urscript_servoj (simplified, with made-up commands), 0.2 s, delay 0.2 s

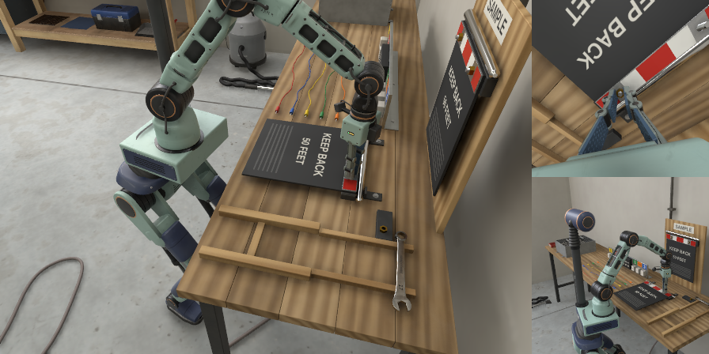R joints -15 32 -3 93 1 55 26, 543 120 53, 0 -1 -100, 23 97 -1, 16. Torso joints 285. Base. Camera 696 -689 750, -35 65 -67, 89 46 -1
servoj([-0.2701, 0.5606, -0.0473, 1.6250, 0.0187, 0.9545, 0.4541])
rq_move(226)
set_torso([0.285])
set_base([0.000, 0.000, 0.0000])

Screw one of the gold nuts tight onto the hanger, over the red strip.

servoj([-0.4181, 0.5739, -0.2524, 1.6264, 0.1574, 0.9590, 1.2641])
rq_move(238)
